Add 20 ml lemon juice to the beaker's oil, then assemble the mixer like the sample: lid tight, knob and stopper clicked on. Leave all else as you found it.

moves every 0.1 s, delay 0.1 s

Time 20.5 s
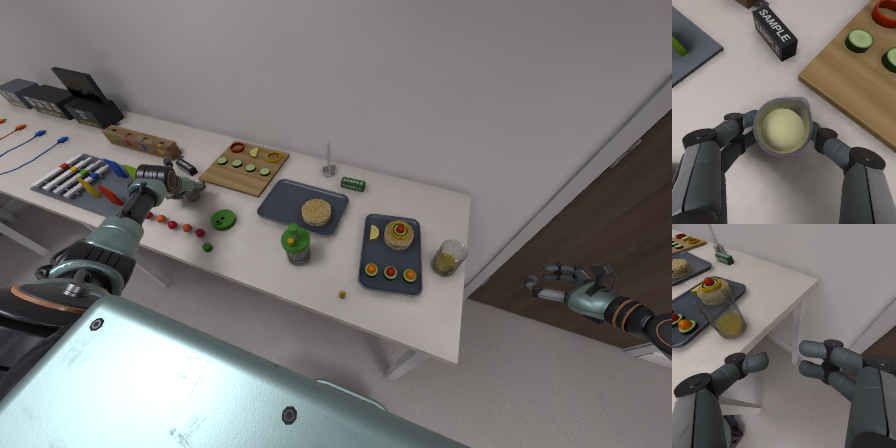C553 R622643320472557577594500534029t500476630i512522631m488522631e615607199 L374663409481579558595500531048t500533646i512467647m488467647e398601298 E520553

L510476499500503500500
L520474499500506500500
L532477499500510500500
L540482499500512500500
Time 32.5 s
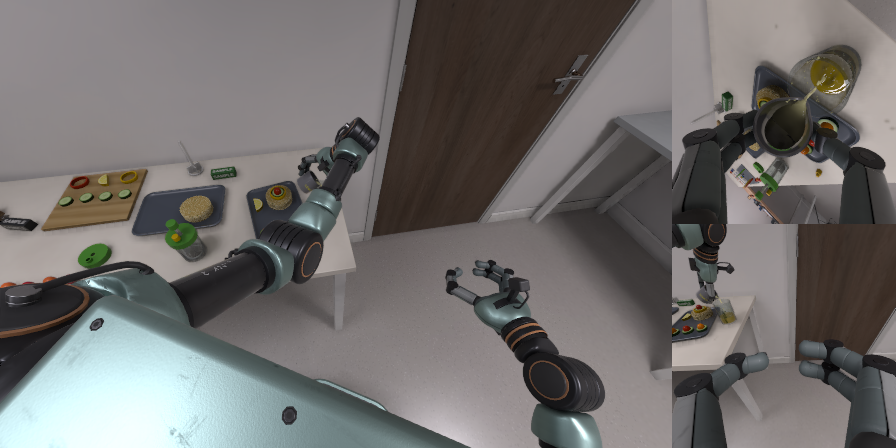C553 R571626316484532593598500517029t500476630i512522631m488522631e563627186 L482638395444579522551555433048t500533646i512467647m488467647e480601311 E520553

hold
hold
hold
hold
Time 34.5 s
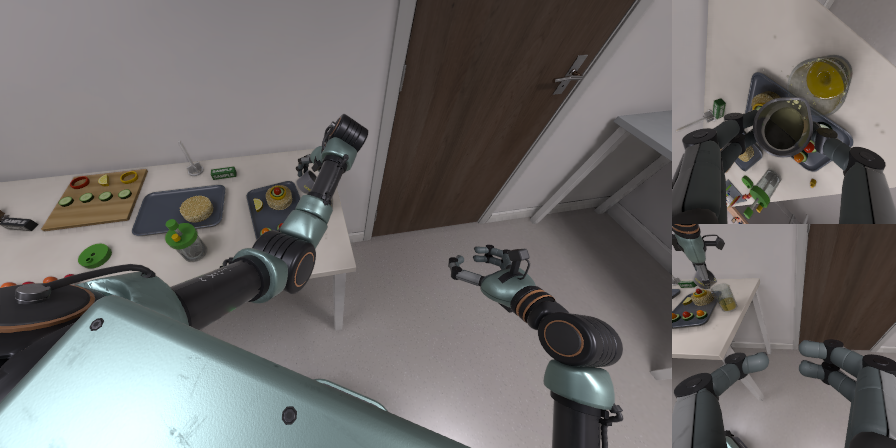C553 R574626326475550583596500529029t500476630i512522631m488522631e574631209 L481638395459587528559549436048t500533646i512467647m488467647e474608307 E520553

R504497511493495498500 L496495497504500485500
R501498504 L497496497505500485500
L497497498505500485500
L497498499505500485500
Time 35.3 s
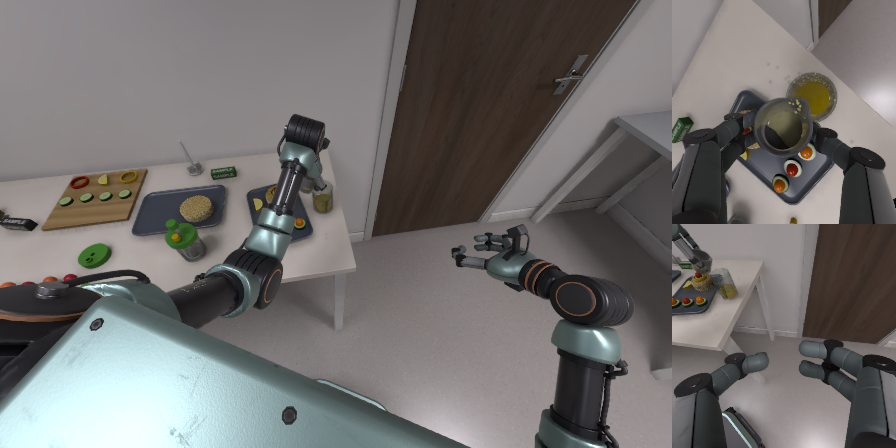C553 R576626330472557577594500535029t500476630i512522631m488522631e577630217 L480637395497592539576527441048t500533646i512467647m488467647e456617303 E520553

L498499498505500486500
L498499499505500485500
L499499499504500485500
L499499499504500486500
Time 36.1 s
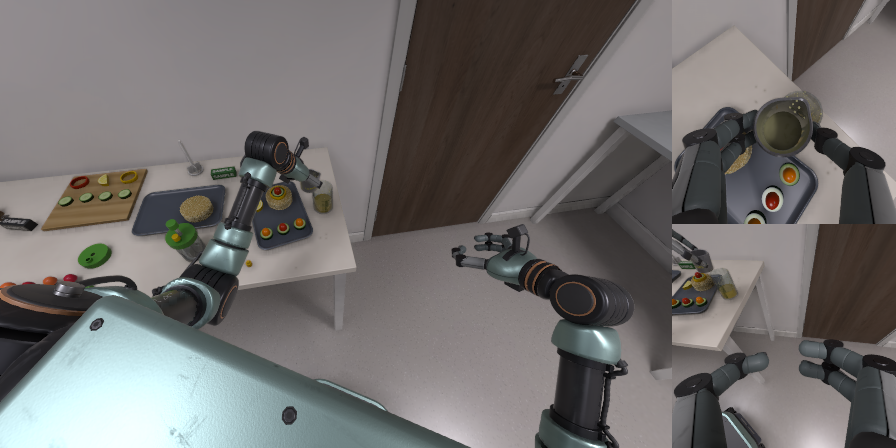C553 R576626330472557577594500535029t500476630i512522631m488522631e577630217 L481636395530582549582505443048t500533646i512467647m488467647e437620298 E520553

L500486499
L500490499
hold
hold
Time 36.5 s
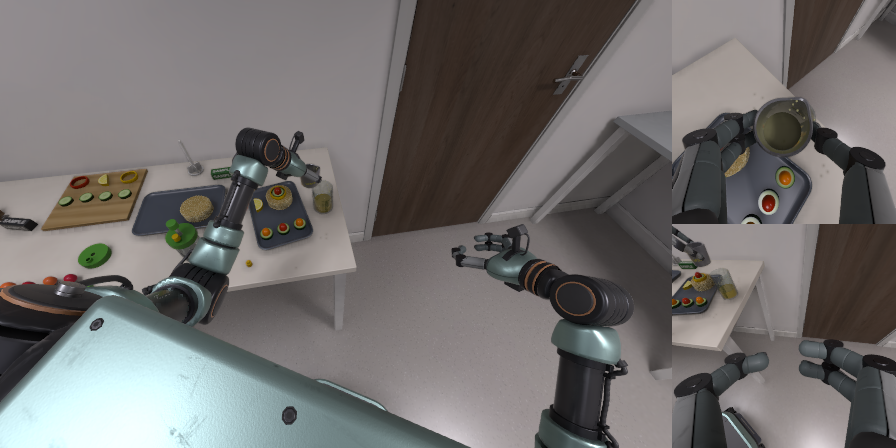C553 R576626330472557577594500535029t500476630i512522631m488522631e577630217 L481631395535579550582500443048t500533646i512467647m488467647e434620298 E520553

hold
B500501501
B503505507
B506513518
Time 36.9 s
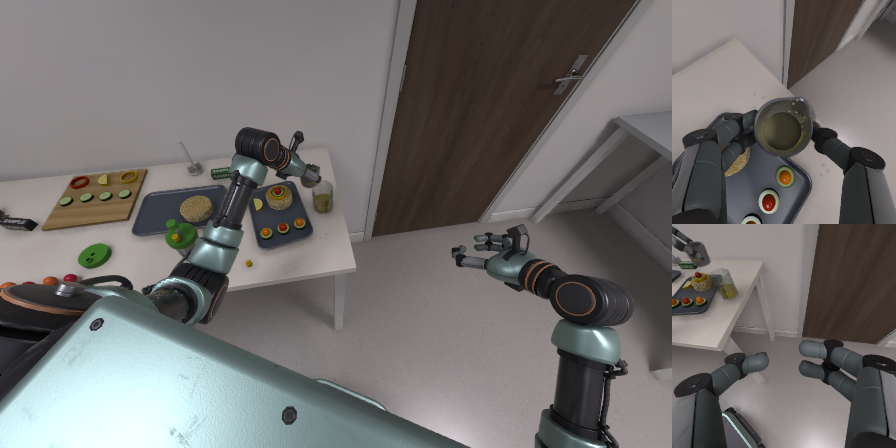C553 R576626330472557577594500535029t500476630i512522631m488522631e576630218 L481631395535579550582501443048t500533646i512467647m488467647e433620299 E520553

B510522530
L497501502500500499500 B514531542
B517538552
L496500501 B519544561
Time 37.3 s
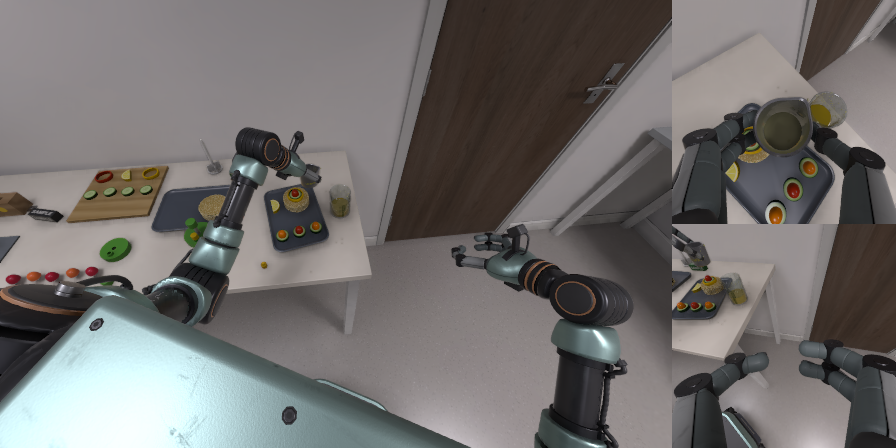C553 R576626331471557577594500535029t500476630i512522631m488522631e575631218 L480631395535579551582501443048t500533646i512467647m488467647e433620299 E520553

B521550569
B523555576
B524559580
B524559581
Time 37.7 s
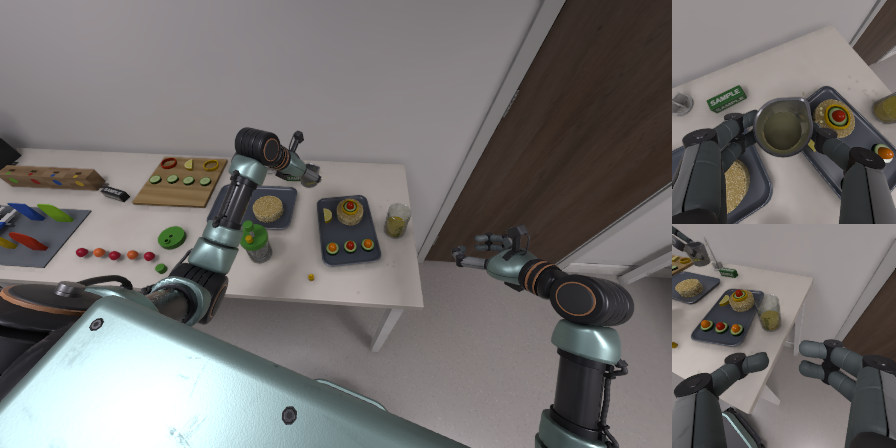C553 R576626330471557577594500535029t500476630i512522631m488522631e576630217 L480631395535579551582501443048t500533646i512467647m488467647e432620299 E520553

B525561583
B524560583
B524559580
B522555575
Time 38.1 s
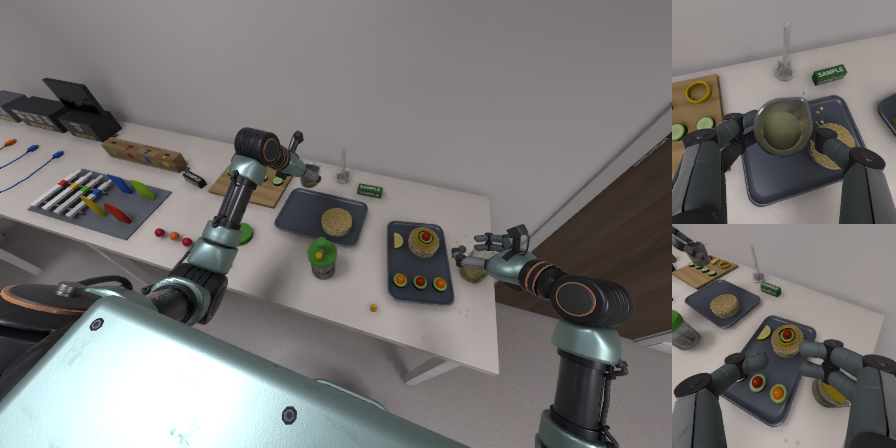C553 R576626330472557577594500535029t500476630i512522631m488522631e576630216 L481631394535579550582500443048t500533646i512467647m488467647e433620298 E520553

B521550569
B519545563
B517538554
B513530542
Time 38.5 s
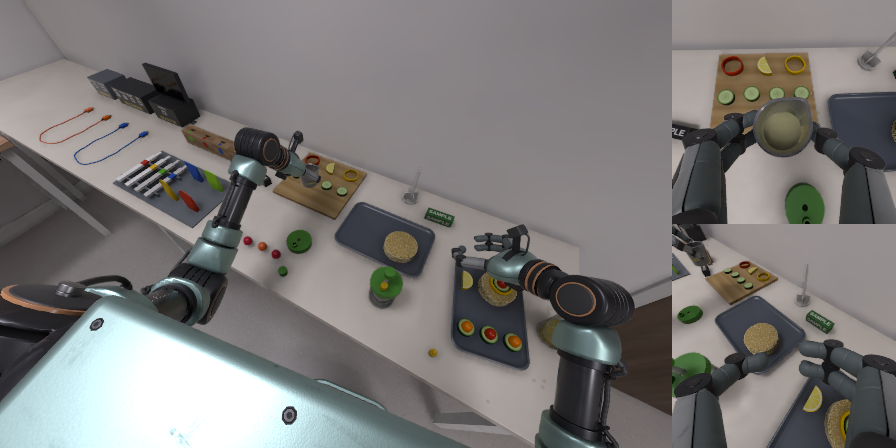C553 R576626329472558577594500534029t500476630i512522631m488522631e576630219 L481632394535579550582500443048t500533646i512467647m488467647e431620298 E520553

L503497497 B510522532
B507514520
hold
hold
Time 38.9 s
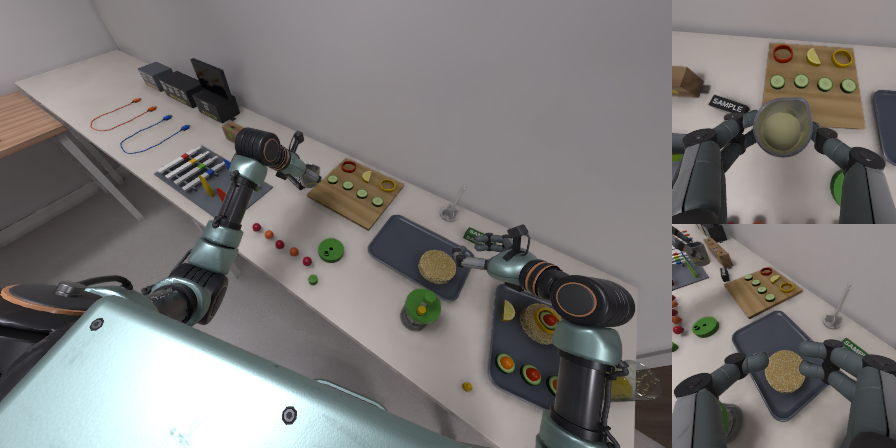C553 R577626329472558577594500534029t500476630i512522631m488522631e578630216 L481631394535579550582500443048t500533646i512467647m488467647e435620298 E520553

hold
hold
hold
hold
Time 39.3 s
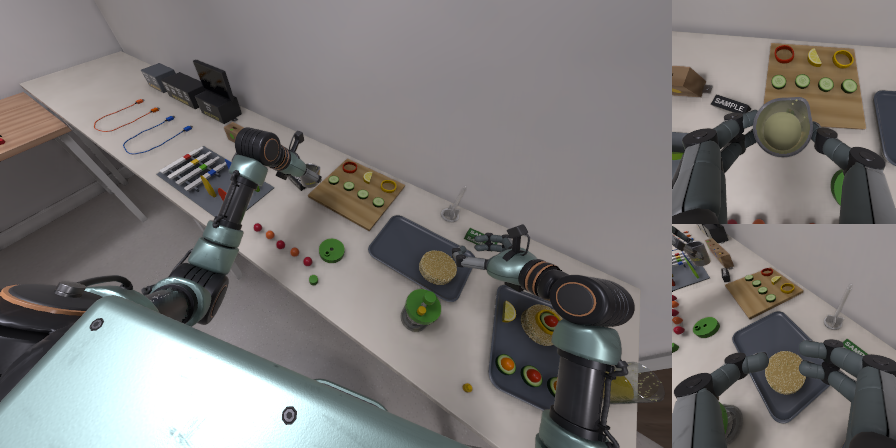C553 R576626330472557577594500535029t500476630i512522631m488522631e576630217 L481631395535579551582500443048t500533646i512467647m488467647e433620299 E520553

hold
hold
hold
L499502498500498500500
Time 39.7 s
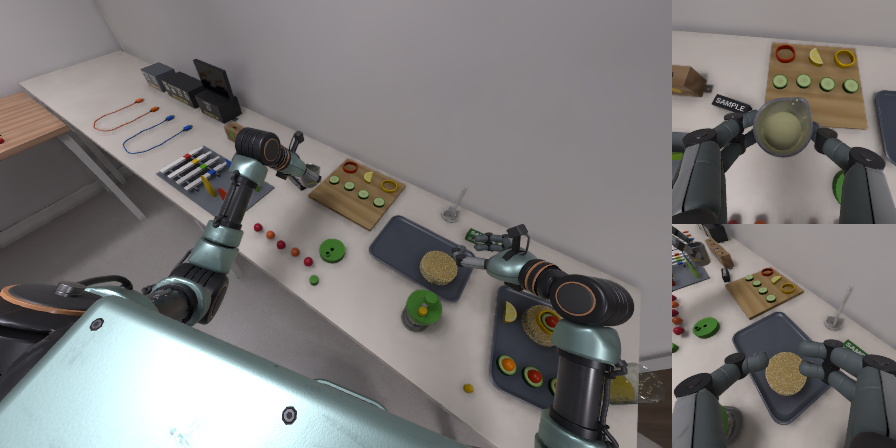C553 R576626330472557577594500534029t500476630i512522631m488522631e577630217 L481631395535579550582500443048t500533646i512467647m488467647e434620298 E520553

L497506497500495500500
L496510495500491500500
L496513494500488500500
L495517493500486500500
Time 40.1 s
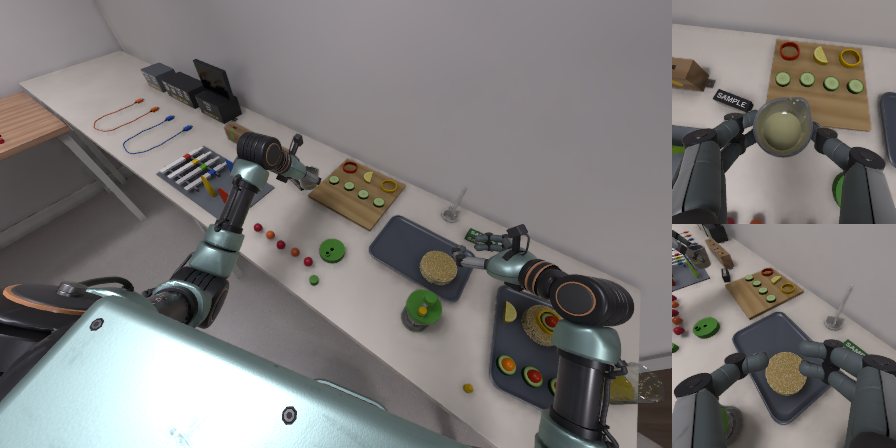C553 R576626330472557577594500535029t500476630i512522631m488522631e577630217 L480634394532579552586500448048t500533646i512467647m488467647e434621296 E520553

L494519492501484500500
L493522492501482500500
L493523492500481500500
L493523492500481500500
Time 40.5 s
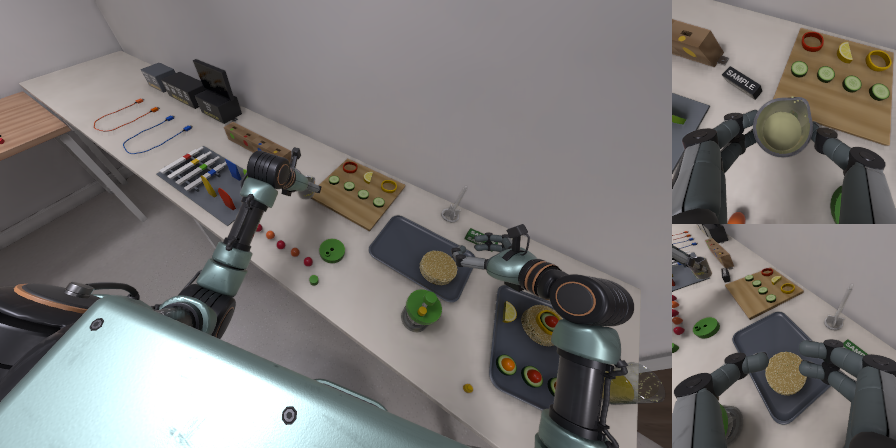C553 R576626330472557577594500535029t500476630i512522631m488522631e577630217 L477643391518579559596500472048t500533646i512467647m488467647e440626287 E520553

L493523492500482500500
L493520493500484501500
L494517494500486501500
L496518495500490500500
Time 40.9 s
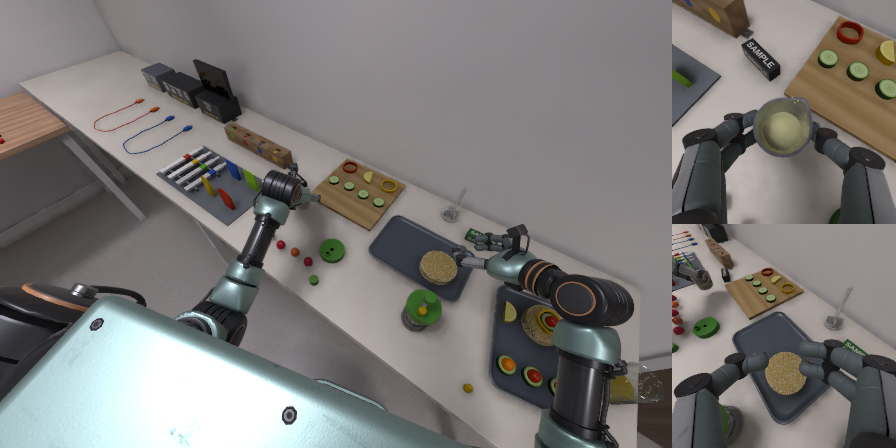C553 R576626330472557577594500534029t500476630i512522631m488522631e577630217 L474652389504579561600500493048t500533646i512467647m488467647e444628282 E520553

L498519497500494500500
L498516498500497500500
L499513499
L500510499
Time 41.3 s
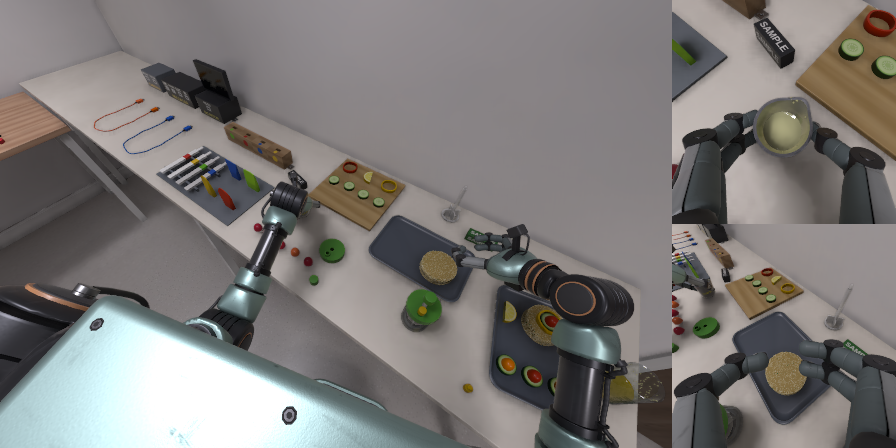C553 R576626330472557577594500534029t500476630i512522631m488522631e577630217 L473660388497579561600500504048t500533646i512467647m488467647e447629279 E520553

L500508499
L500504499
hold
hold
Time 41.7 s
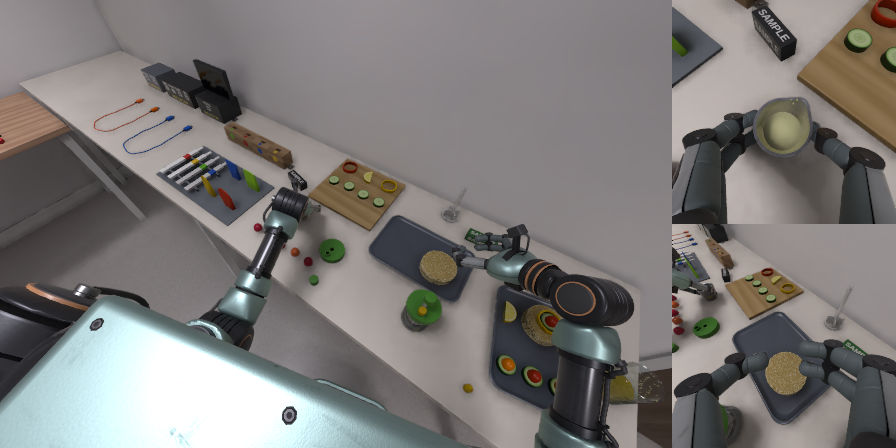C553 R576626330472557577594500534029t500476630i512522631m488522631e577630217 L473663388497579561600500504048t500533646i512467647m488467647e447630278 E520553

hold
L499499499t500493498i500506499m500505499
Lt500499500i500501500m500501500
Lt500502500i500498500m500498500
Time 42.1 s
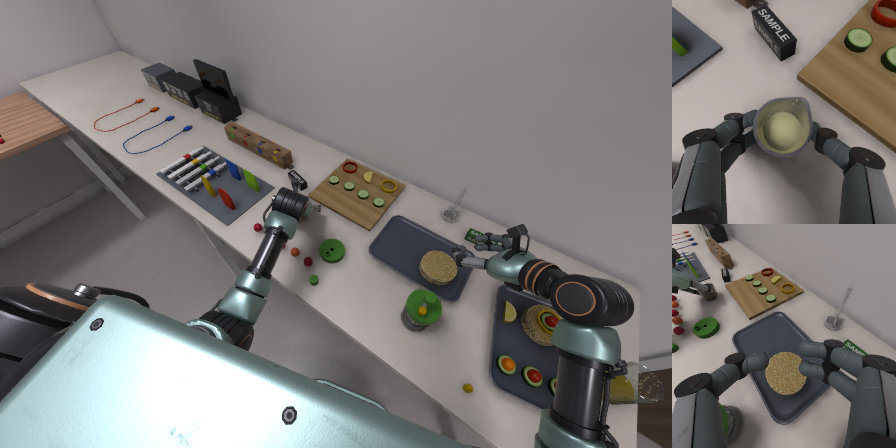C553 R576626330472557577594500534029t500476630i512522631m488522631e577630217 L473663388497579561600500504049t500533646i512467647m488467647e447630278 E520553

Lt500502500i500497500m500497500
Lt500503500i500496500m500496500
Lt500507500i500494500m500494500
L500499499t500506500
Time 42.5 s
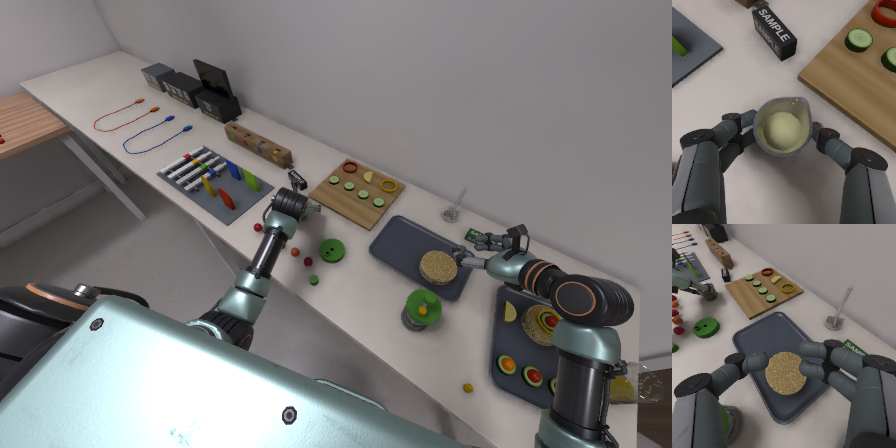C553 R576626330472557577594500535029t500476630i512522631m488522631e577630217 L473663388497579561600500504055t500536646i512464647m488464647e447630278 E520553

Lt500504500i500497500m500497500
hold
hold
hold
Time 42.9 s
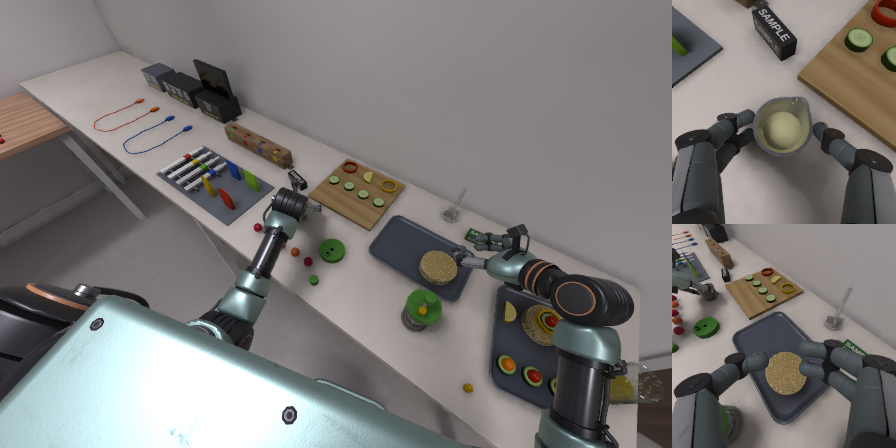C553 R576626330472557577594500534029t500476630i512522631m488522631e577630217 L473663388497579561600500504064t500541646i512460647m488460647e447630278 E520553

hold
R503502505503499501500 L500493495t500508500i500492500m500492500
R508505513506498502500 L500486491t500514500i500486500m500486500
R514510524511497504500 L500478487
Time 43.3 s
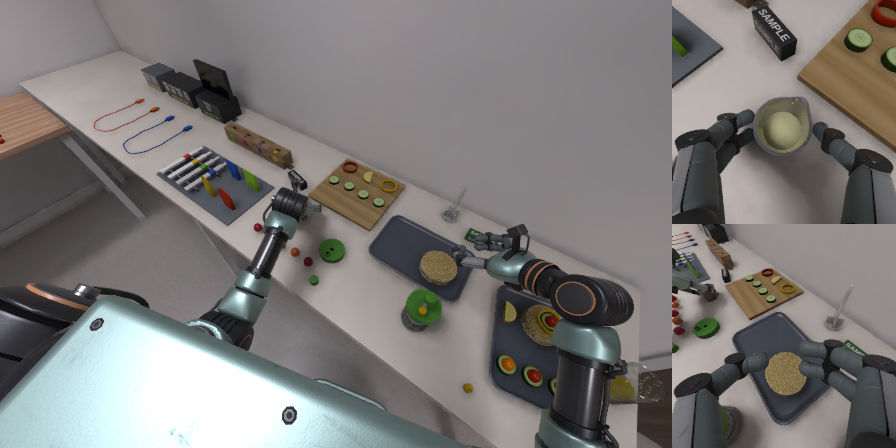C553 R577627332470555578594500535029t500476630i512522631m488522631e579630217 L473662387497579561600500504071t500544646i512457647m488457647e447630277 E520553

R519513533515498505500 L500475486
R524517540518502506500 L500479487
R526518545519506506500 L499485491
R527520548518511506500 L499492495
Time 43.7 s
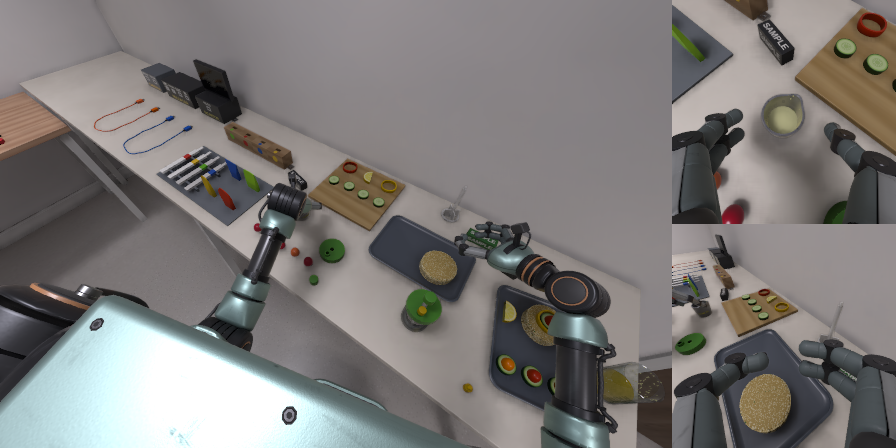C553 R585633346467535587593500536029t500476630i512522631m488522631e580629223 L473653382497579561600500504091t500554646i512447647m488447647e447631275 E520553

R525519547515514504500 Lm500499500
R522518543511516503500 L500499499
R518514537507516502500
R512509526503513501500
